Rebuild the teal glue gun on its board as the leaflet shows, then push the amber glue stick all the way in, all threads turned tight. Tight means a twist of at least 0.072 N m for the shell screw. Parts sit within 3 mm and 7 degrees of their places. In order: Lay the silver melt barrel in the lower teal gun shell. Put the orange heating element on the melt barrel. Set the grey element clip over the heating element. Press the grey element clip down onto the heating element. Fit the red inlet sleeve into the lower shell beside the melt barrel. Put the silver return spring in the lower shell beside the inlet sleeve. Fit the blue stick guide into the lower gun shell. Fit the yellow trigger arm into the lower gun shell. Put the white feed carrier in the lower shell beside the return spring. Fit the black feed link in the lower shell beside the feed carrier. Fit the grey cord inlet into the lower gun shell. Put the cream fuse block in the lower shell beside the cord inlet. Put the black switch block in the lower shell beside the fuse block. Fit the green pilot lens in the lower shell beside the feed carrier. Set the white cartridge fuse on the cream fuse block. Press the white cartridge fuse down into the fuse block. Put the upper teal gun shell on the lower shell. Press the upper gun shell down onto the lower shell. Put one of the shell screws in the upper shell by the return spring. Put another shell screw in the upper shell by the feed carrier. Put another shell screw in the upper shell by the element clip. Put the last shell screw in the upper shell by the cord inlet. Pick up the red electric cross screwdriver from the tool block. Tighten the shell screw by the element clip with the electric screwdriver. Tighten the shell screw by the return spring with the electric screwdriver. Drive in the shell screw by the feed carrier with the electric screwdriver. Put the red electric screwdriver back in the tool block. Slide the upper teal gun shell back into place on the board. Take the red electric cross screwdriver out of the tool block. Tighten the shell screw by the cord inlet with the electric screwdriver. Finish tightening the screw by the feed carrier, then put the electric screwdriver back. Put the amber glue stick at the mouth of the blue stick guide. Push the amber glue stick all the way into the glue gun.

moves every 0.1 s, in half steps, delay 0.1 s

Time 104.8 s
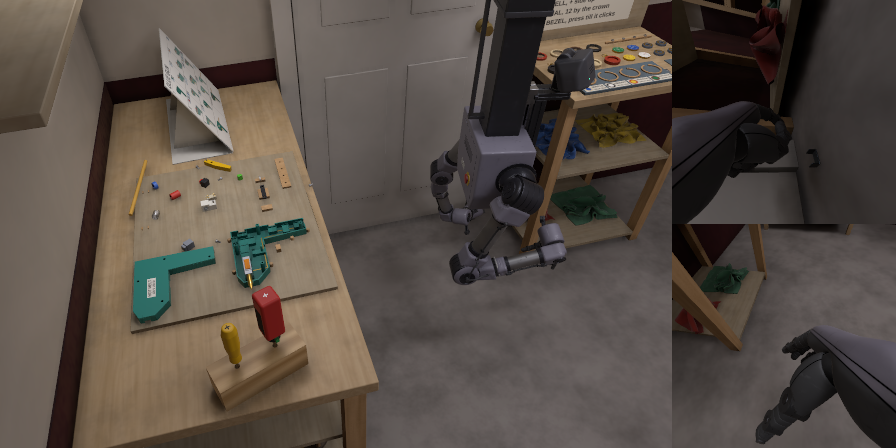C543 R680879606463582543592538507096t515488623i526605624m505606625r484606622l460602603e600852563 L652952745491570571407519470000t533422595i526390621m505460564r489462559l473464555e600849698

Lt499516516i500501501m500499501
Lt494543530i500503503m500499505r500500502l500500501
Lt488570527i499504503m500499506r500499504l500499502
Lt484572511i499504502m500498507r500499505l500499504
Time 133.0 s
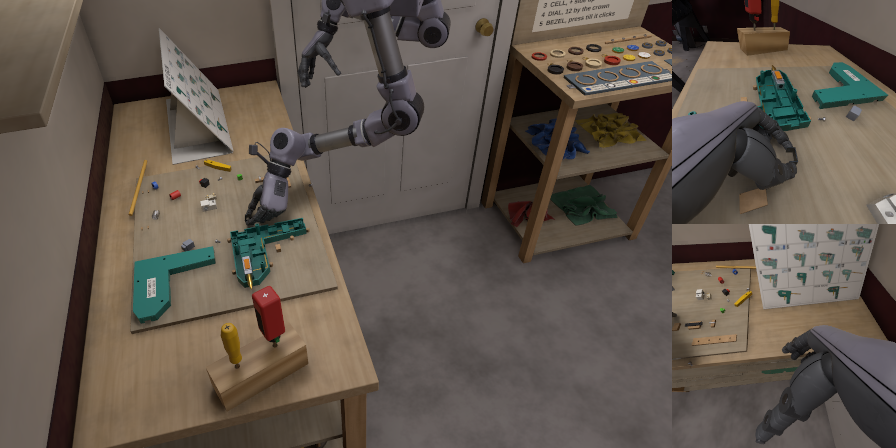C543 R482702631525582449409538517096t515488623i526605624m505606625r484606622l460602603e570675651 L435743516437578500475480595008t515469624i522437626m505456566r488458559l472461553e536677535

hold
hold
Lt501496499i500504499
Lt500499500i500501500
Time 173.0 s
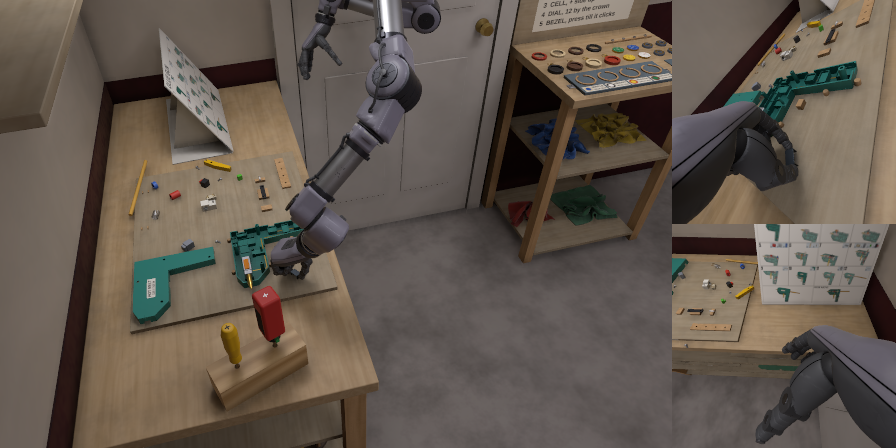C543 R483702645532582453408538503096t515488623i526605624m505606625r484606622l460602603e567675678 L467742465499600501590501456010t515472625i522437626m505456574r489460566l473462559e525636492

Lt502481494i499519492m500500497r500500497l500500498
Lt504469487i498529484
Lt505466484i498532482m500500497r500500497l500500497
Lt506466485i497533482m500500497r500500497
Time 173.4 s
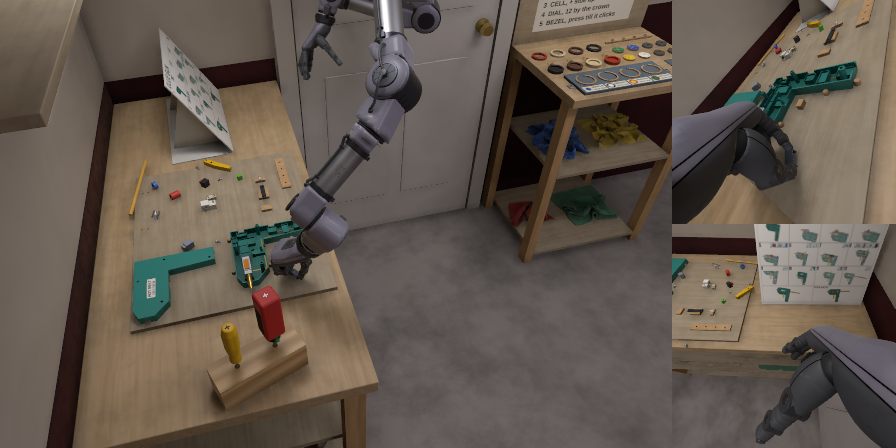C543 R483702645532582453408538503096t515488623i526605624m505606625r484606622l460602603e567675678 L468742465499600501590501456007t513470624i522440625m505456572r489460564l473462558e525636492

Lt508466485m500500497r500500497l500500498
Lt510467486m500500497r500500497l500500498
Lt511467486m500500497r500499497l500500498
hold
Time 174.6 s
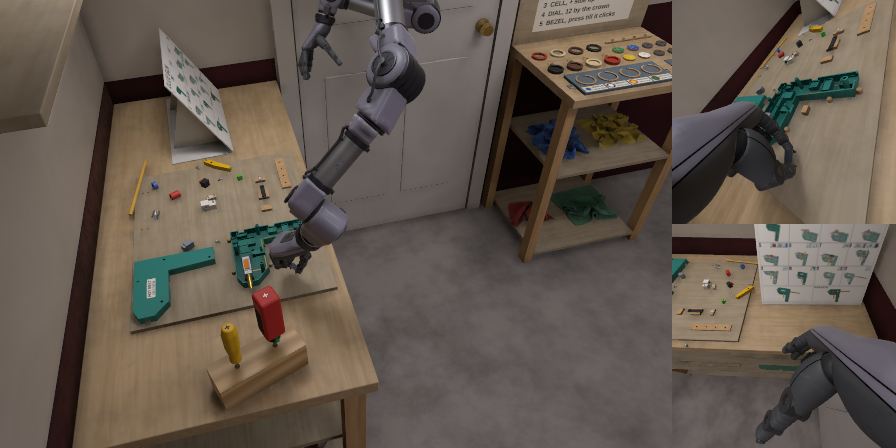C543 R483702645532582453408538503096t515488623i526605624m505606625r484606622l460602603e567675678 L467737464499600500590501456007t513469624i522440626m505455563r488458556l472461552e526629489

hold
L490486501504492489500
L480474502504486478500
L473474500502482475500
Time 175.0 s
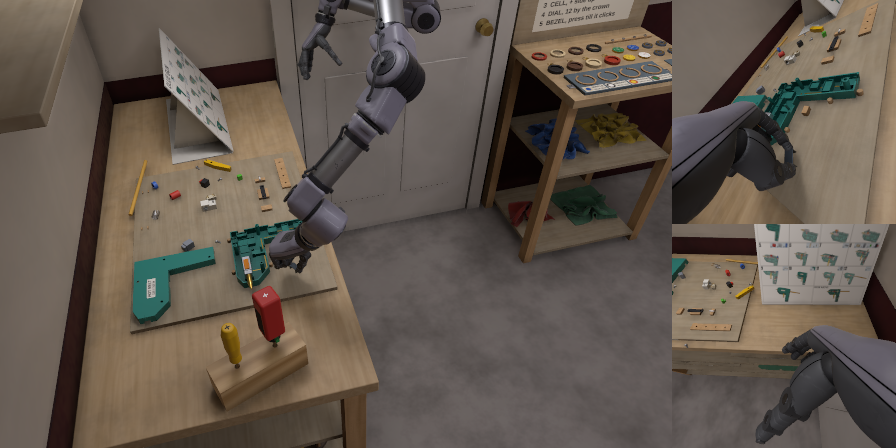C543 R483702645533582453408538503096t515488623i526605624m505606625r484606622l460602603e567675678 L467736465502600502591499458007t513469624i522440626m505455563r488457556l472460551e525627488

L474484504500480476500
L474490504499478477500
L473490503496478480500
L473490503493474483500t510466485i497534481
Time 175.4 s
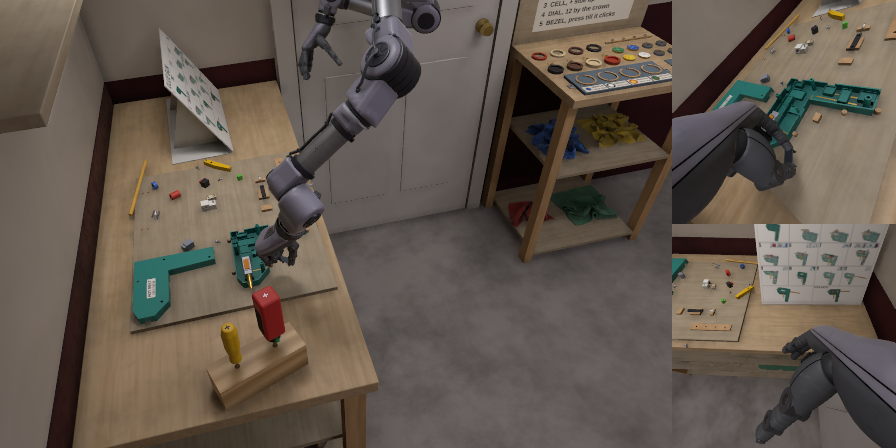C543 R483702645532582453408538503096t515488623i526605624m505606625r484606622l460602603e567675678 L462732465520598504594482471007t513469624i522440626m505455563r488457556l472460551e523624487

L474492504492472485500
L471494504489470488500
L469494504488468492500
L469494504486466496500
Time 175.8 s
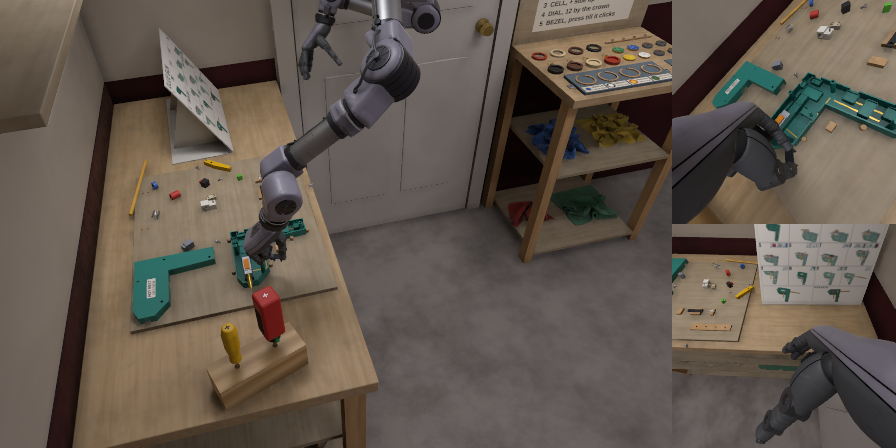C543 R483702645532582453408538503096t515488623i526605624m505606625r484606622l460602603e567675678 L457730466530595504595470492007t515470624i522440626m505455563r488457556l472460551e523626488

L469494504486464502500
L466496504485462510500
L466498504483462517500
L469500504486462526500
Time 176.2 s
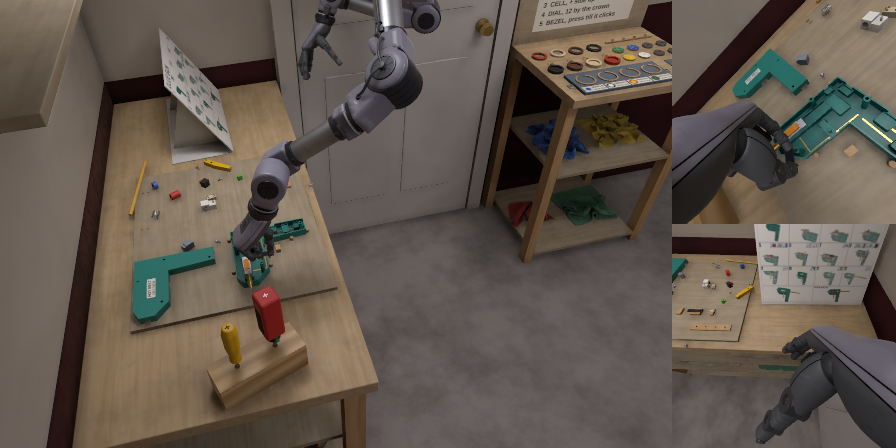C543 R483702645532582453408538503096t515488623i526605624m505606625r484606622l460602603e567675678 L449728467528596502594472520007t516470624i522440626m505455563r488457556l472460551e526632490

L467504505489462533500
L469514504493466538500
L471522504496472538500
L484518503500484524500
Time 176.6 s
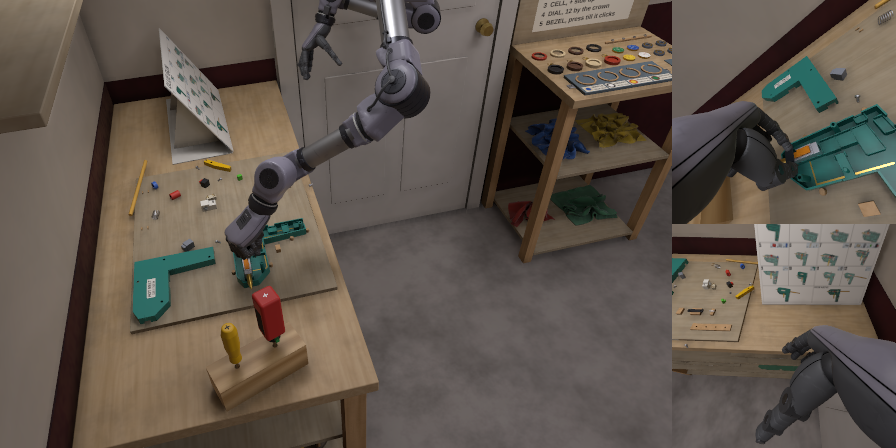C543 R483702645532582453408538503096t515488623i526605624m505606625r484606622l460602603e567675678 L441729467506600499588495547007t516470624i522440626m505455563r488457556l472460551e531642496

L496510501
hold
L500500500499500501500
hold
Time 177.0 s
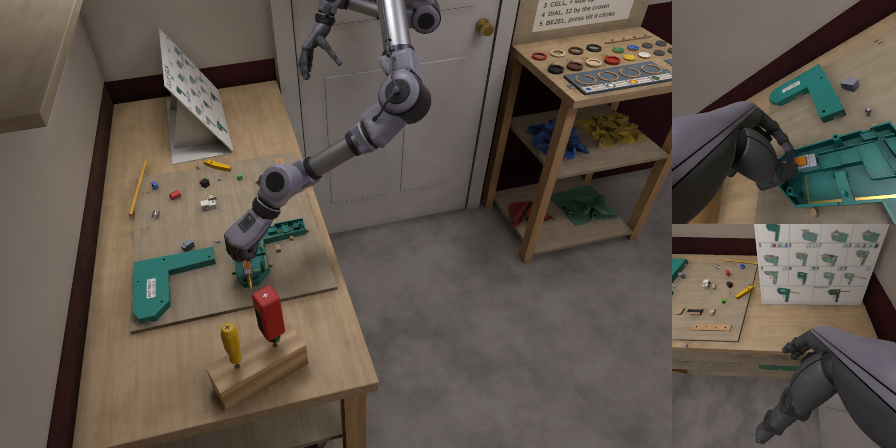C543 R483702645532582453408538503096t515488623i526605624m505606625r484606622l460602603e567675678 L439732468496600499585504553007t516470624i522440626m505455563r488457556l472460551e532647500

hold
L500508497
L503516497
L503518500t506466485
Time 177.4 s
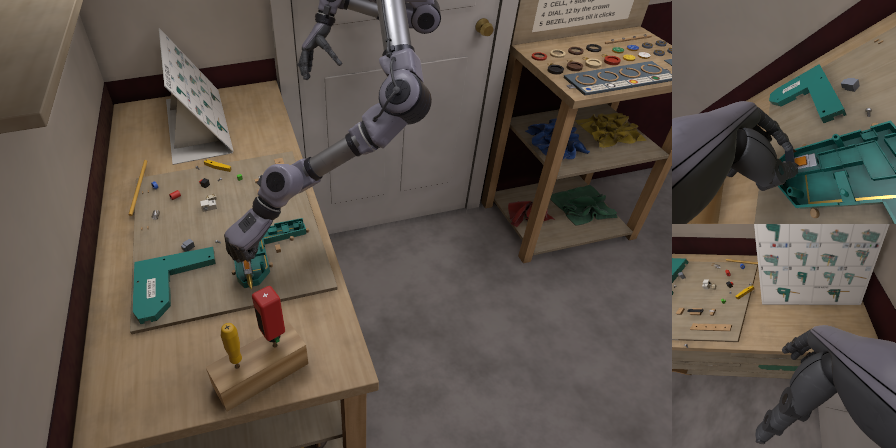C543 R483702645532582453408538503096t515488623i526605624m505606625r484606622l460602603e567675678 L439732468495600498585505553007t516470624i522440626m505455563r488457556l472460551e532648501

L500514500
L499510499
L500510500
L501508501
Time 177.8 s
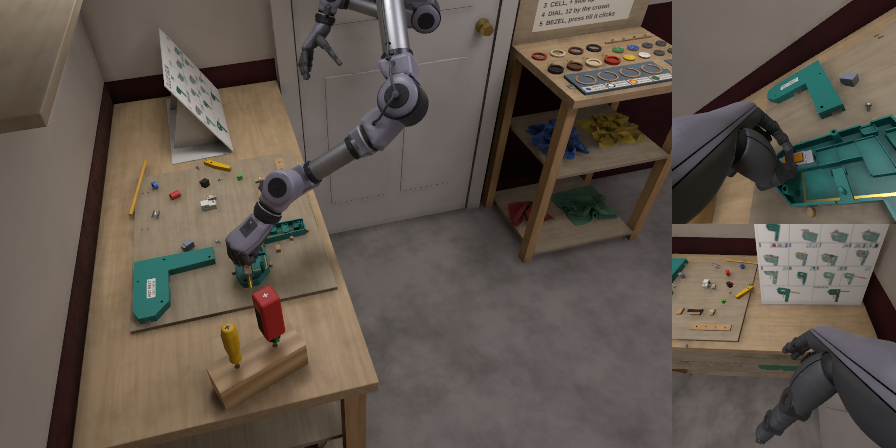C543 R483702645532582453408538503096t515488623i526605624m505606625r484606622l460602603e567675678 L439735468495600498585505553007t515470624i522440625m505455563r488457556l472460551e532651503

L500506500
L500504497
hold
hold
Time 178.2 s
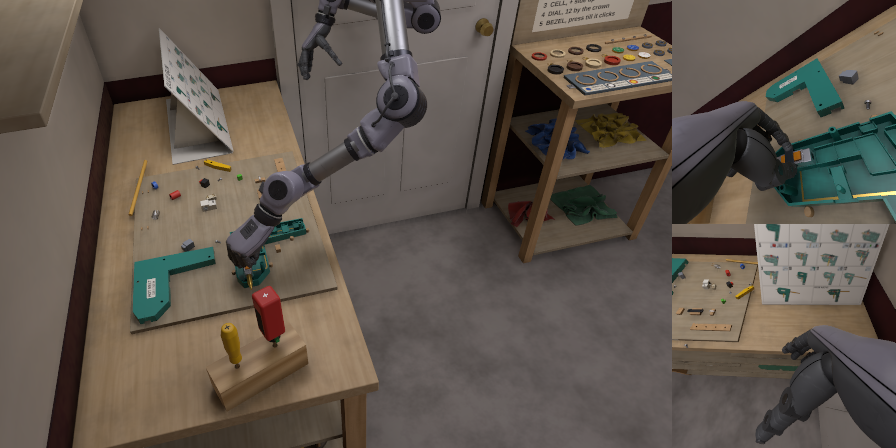C543 R483702645532582453408538503096t515488623i526605624m505606625r484606622l460602603e567675678 L439737468495600498585505553007t515470624i522440625m505455563r488457556l472460551e531652504

hold
L500506500
L500508500
hold
L503508500
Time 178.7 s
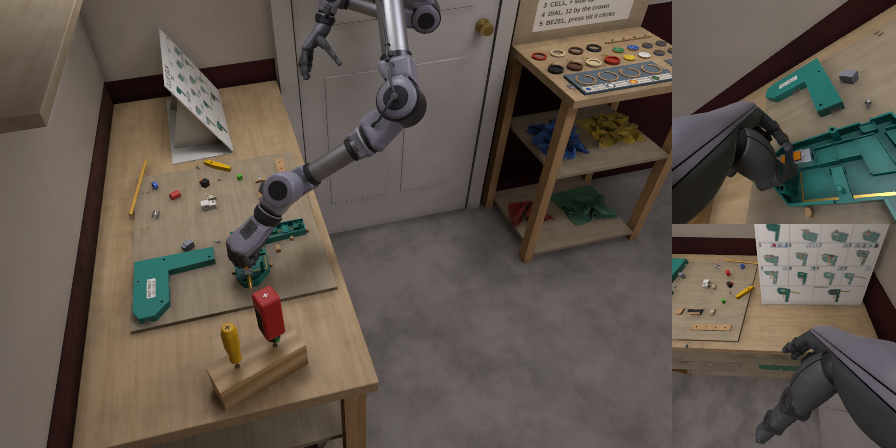C543 R483702645532582453408538503096t515488623i526605624m505606625r484606622l460602603e567675678 L439737468495600498585505553007t515470624i522440625m505455563r488457556l472460551e531653504

L503510500
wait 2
L501512501
L501514501
L503516500
L504518502i498532482
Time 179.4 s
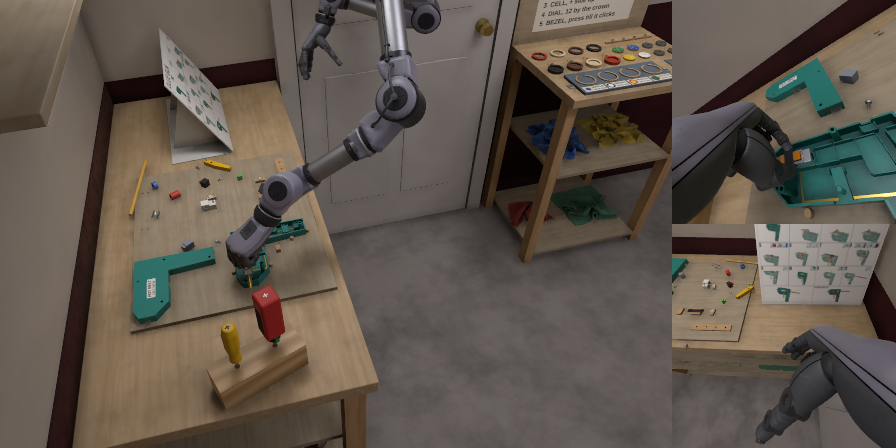C543 R483702645532582453408538503096t515488623i526605624m505606625r484606622l460602603e567675678 L439737468495600498585505553007t514470624i522441625m505455563r488457556l472460551e531653505

L504518502
Lt505465485
L504516502
hold
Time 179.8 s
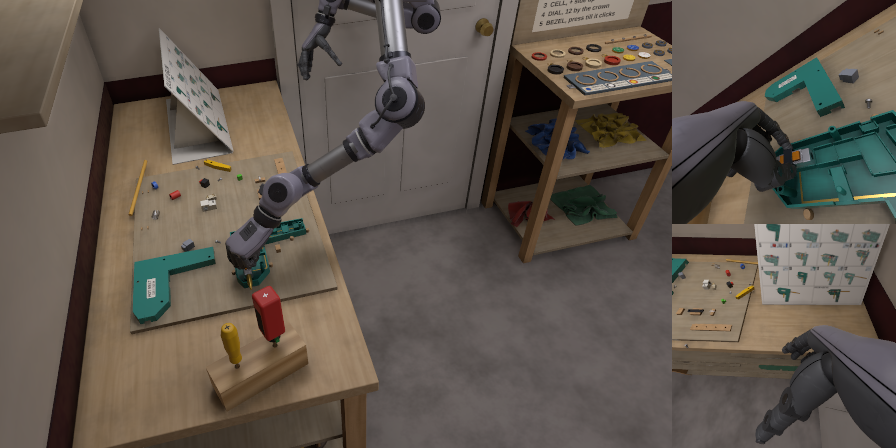C543 R483702645532582453408538503096t515488623i526605624m505606625r484606622l460602603e567675678 L438738467495600498585505553007t513471624i521442625m505455563r488457556l472460551e530654505

hold
hold
Lt512466486
L501500501
hold
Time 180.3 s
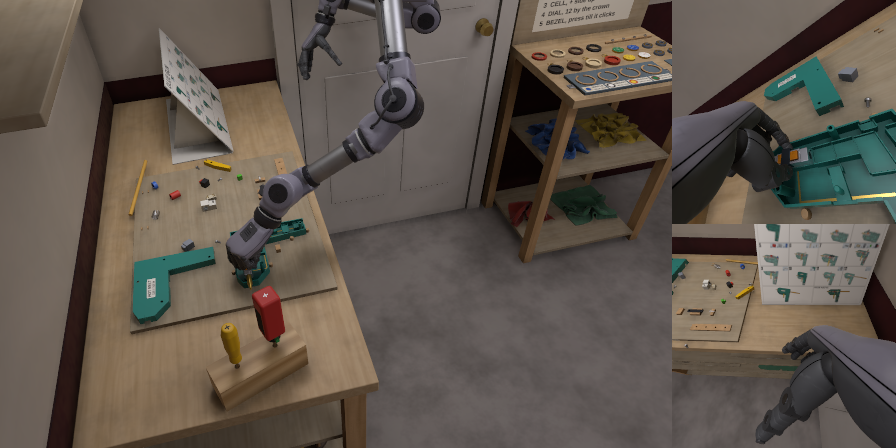C543 R483702645532582453408538503096t515488623i526605624m505606625r484606622l460602603e567675678 L438739468495600498585505553006t509470623i521442625m505455563r488457556l472460551e530655506

hold
L500502500
L500500500t513466485
hold
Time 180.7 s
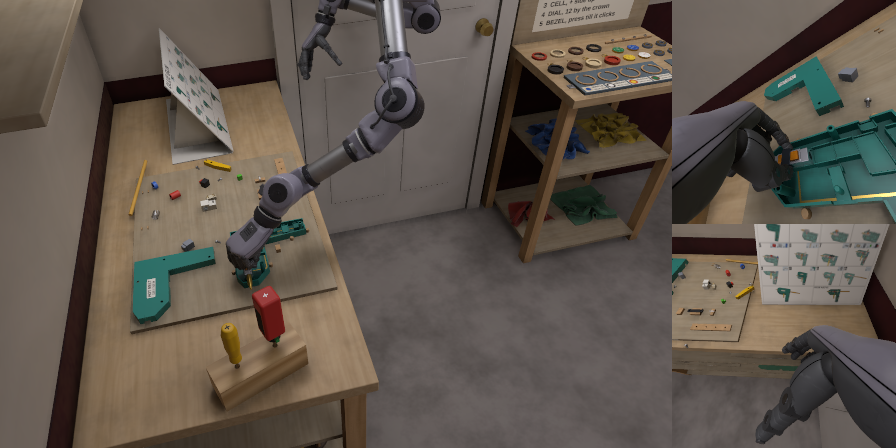C543 R483702645532582453408538503096t515488623i526605624m505606625r484606622l460602603e567675678 L439738468495600498585505553006t509470623i521442625m505455563r488457556l472460551e530654506

hold
hold
Lt508475491i498523489
Lt502492499i499507498
Lt500501500i500499500
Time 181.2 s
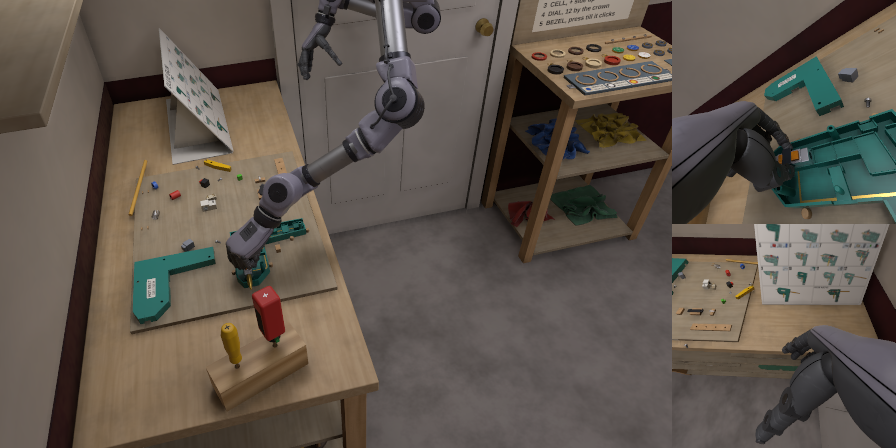C543 R483702645532582453408538503096t515488623i526605624m505606625r484606622l460602603e567675678 L439738468495600498585505553007t511470624i521442625m505455563r488457556l472460551e530654506

hold
hold
Lt501500500i500500499
Lt500503500i500497500
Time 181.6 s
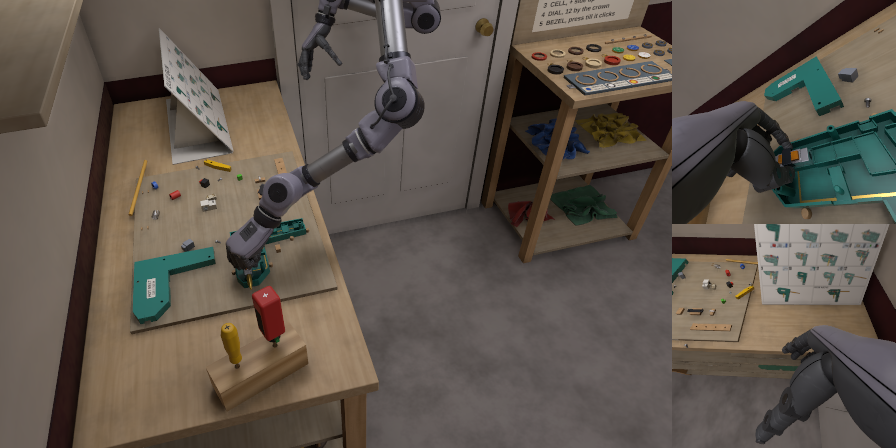C543 R483702645532582453408538503096t515488623i526605624m505606625r484606622l460602603e567675678 L439738468495600498585505553010t510472624i522439625m505455563r488457556l472460551e530654506

Lt502505500i501493500m500501504r500501503l500501503
Lt503504500m500502507r500501505l501502505
Lt503501500m500502507r500501505l501502506
Lt502499500m500500506r500501505
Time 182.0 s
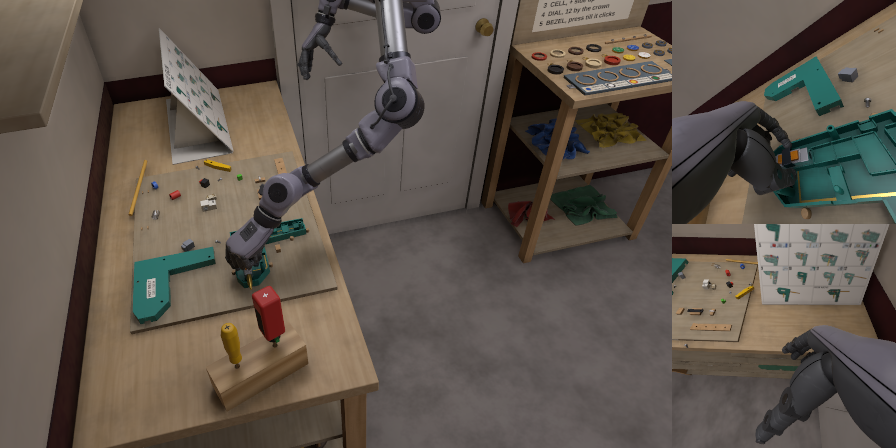C543 R483702645532582453408538503096t515488623i526605624m505606625r484606622l460602603e567675678 L439738468495600498585505553017t512477624i522433625m505457567r488458559l473461554e530654506

Lm500499504r500501504l500500503
Li500499501m500499503r500502504l500500502
L501502499
L503500500t501499500
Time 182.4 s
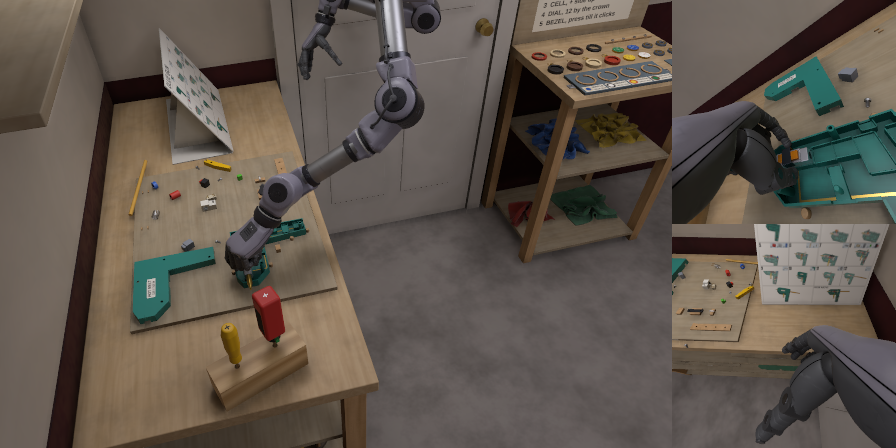C543 R483702645532582453408538503096t515488623i526605624m505606625r484606622l460602603e567675678 L439738468495600498585505553016t514476624i522432625m505456573r489459565l473462559e530654506

L503494500
L500488500
L500490500
hold
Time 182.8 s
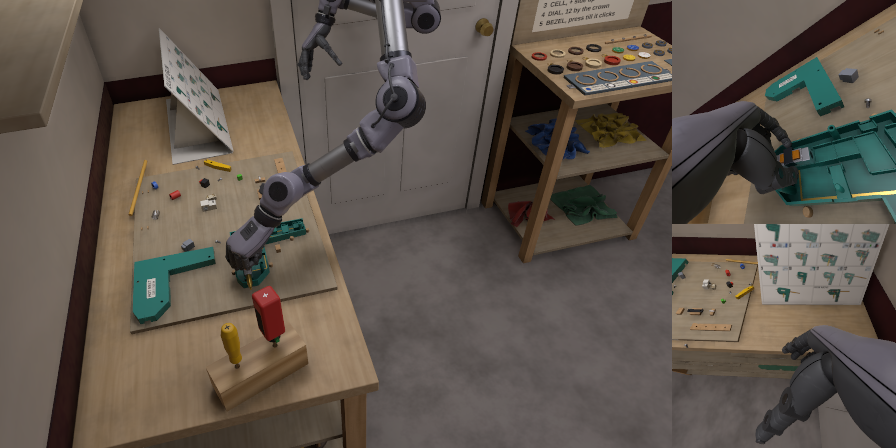C543 R483702645532582453408538503096t515488623i526605624m505606625r484606622l460602603e567675678 L439737468495600498585505553016t515475624i522432626m505456574r489460566l473462559e531653505

hold
hold
L500482497
L501468499
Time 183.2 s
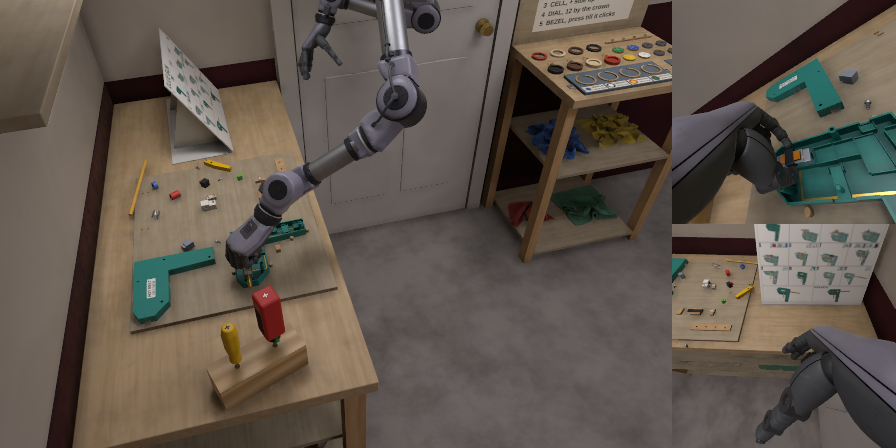C543 R483702645532582453408538503096t515488623i526605624m505606625r484606622l460602603e567675678 L439736468495600498584505553016t515475624i522432626m505456574r489460566l473462559e531653504

L513476502
L524494509
L529500512
L524500509
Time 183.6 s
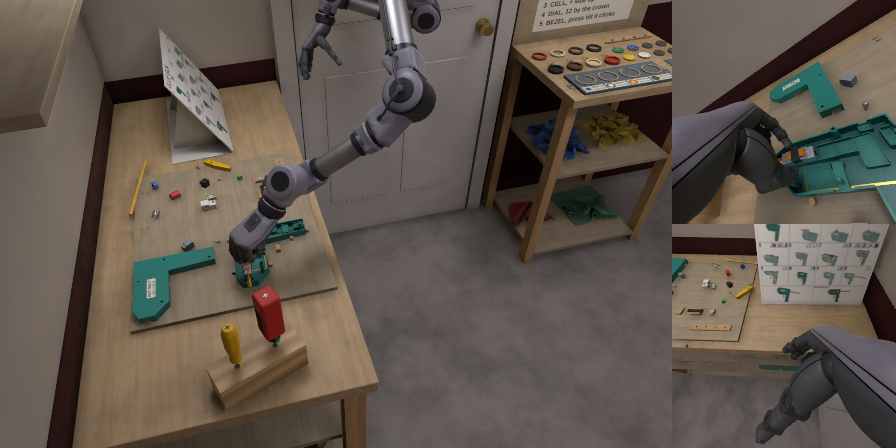C543 R483702645533582453408538503096t515488623i526605624m505606625r484606622l460602603e567675678 L442732469495600498584505553016t515475624i522432626m505456574r489460566l473462559e534646500

L515504505
L507508502
hold
hold
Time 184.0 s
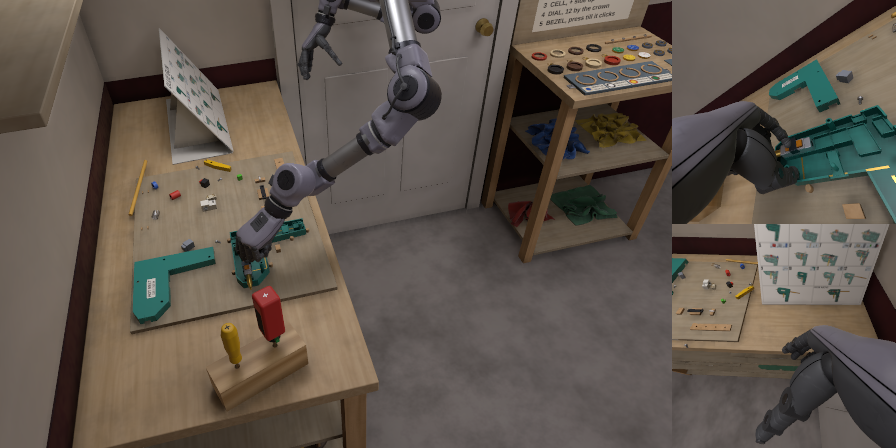C543 R483702645532582453408538503096t515488623i526605624m505606625r484606622l460602603e567675678 L445733470495600498585505553016t515475624i522432626m505456574r489460566l473462559e537645499

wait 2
L500502500
L500506500
L499510501
L499514501
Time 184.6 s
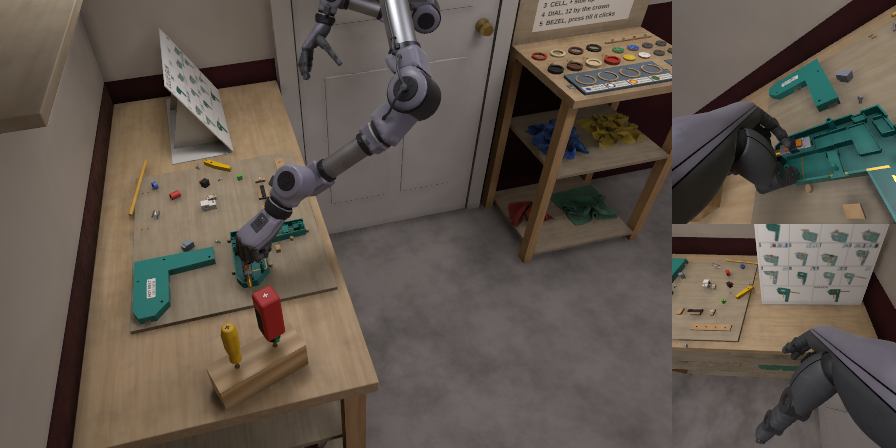C543 R483702645532582453408538503096t515488623i526605624m505606625r484606622l460602603e567675678 L445734470495600498585505553016t515475624i522432626m505456574r489460566l473462559e537646500

L500516500i500499500
L504518502
L505520503i500495501
hold
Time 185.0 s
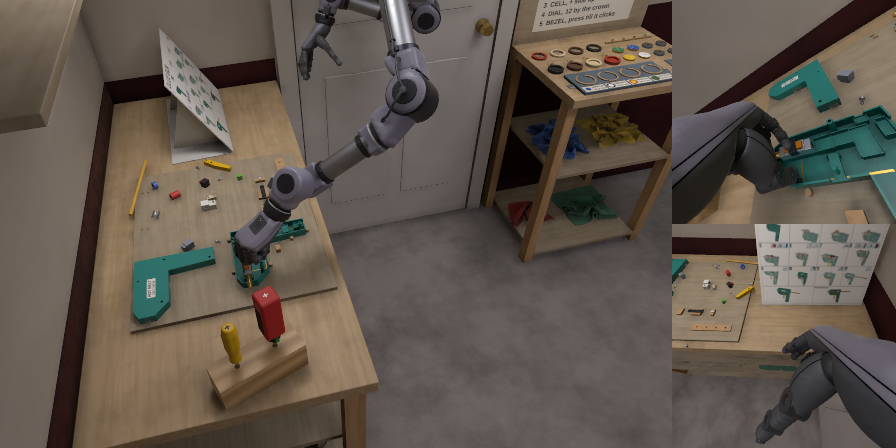C543 R483702644532582453408538503096t515488623i526605624m505606625r484606622l460602603e567675678 L444735469494600498585506553014t515475624i522436624m505456574r489460566l473462559e536648501

L510518505i501492502
Li501491503
Li501490503
Li501490504
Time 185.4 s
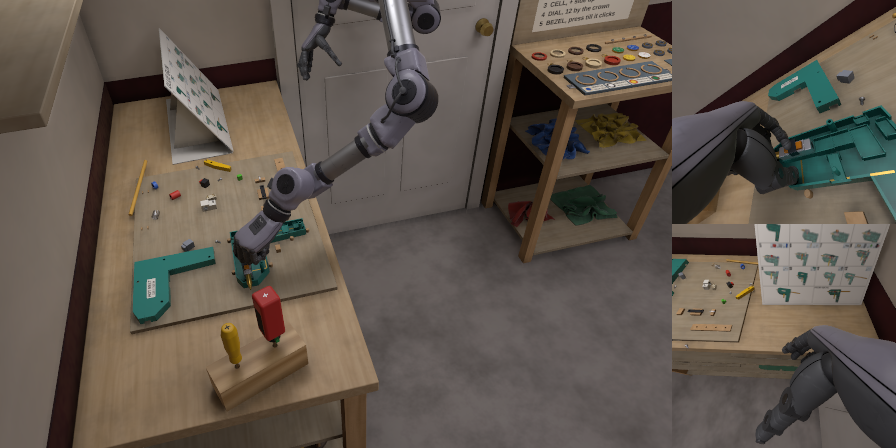C543 R483702644532582453408538503096t515488623i526605624m505606625r484606622l460602603e567675678 L444735469494600498585506553013t515475624i522436623m505456574r489460566l473462559e536648501

L508524503i501489504
L508530503i501488504
L511532504i501486503
L514534507i502483504
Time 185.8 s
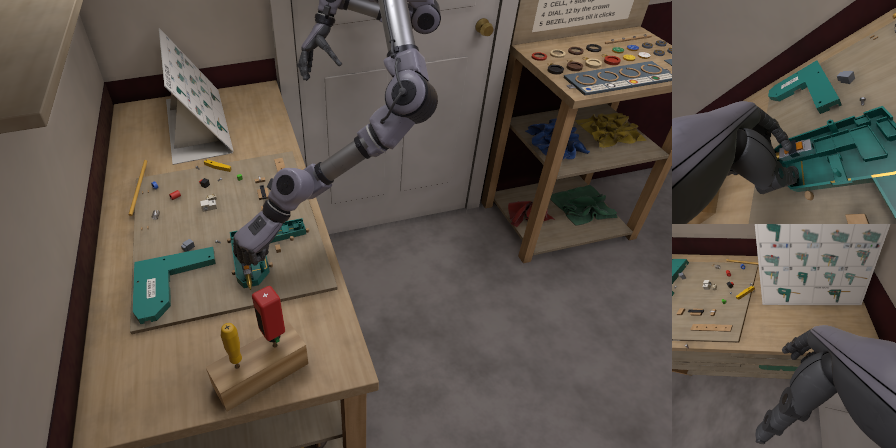C543 R482702644532582453408538503096t515488623i526605624m505606625r484606622l460602603e567675678 L443735469493600498585507553012t515475624i522439624m505456574r489460566l473462559e536649502

L514536507i502481504
Li502479504
Li502476504
Li502475505
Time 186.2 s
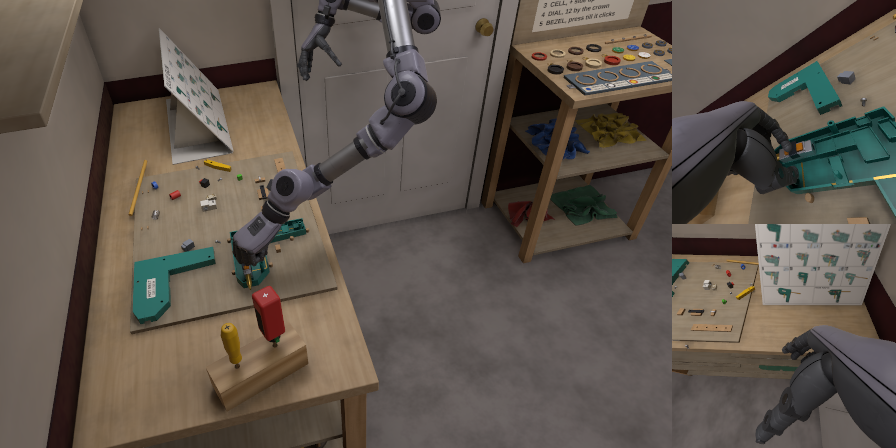C543 R482702644532582453408538503096t515488623i526605624m505606625r484606622l460602603e567675678 L443735469493600498585507552012t515475624i522440623m505456574r489460566l473462559e536649502

Li502473505
hold
Li503472504
L517526507i503471504
L514516507
L510502505i503472503
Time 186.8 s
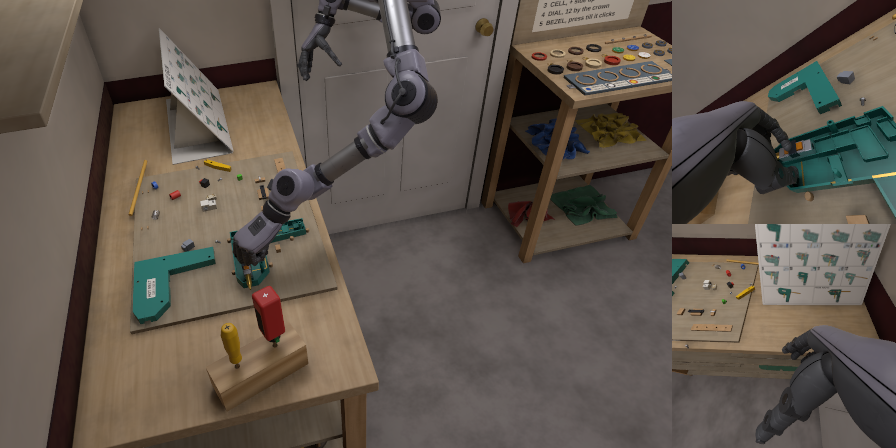C543 R483702644532582453408538503096t515488623i526605624m505606625r484606622l460602603e567675678 L443735469493600498585507552013t515475624i522437624m505456574r489460566l473462559e536649502

L507492502
L503492500
L500494500i499512500
Li498520499
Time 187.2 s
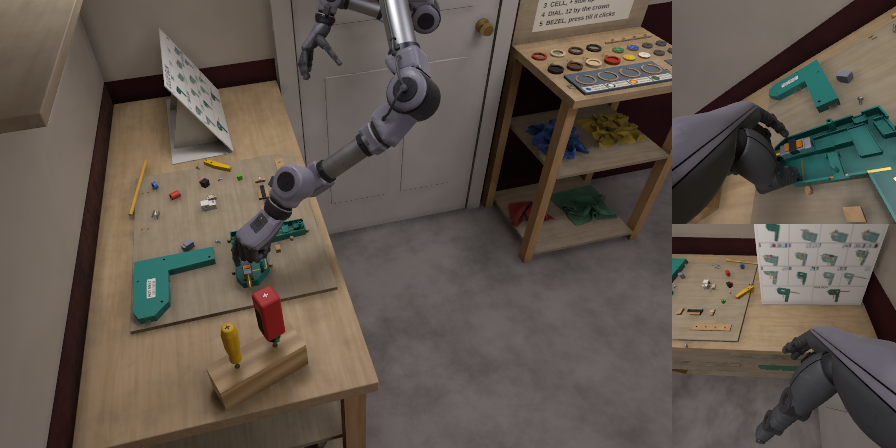C543 R483702645532582453408538503096t515488623i526605624m505606625r484606622l460602603e567675678 L445734470495600498585505553026t515475624i524410627m505456574r489460566l473462559e537646500

Li498518499
L497498503t500501500i499508498
L480488523500510500500i500502499
L457478548501522499500
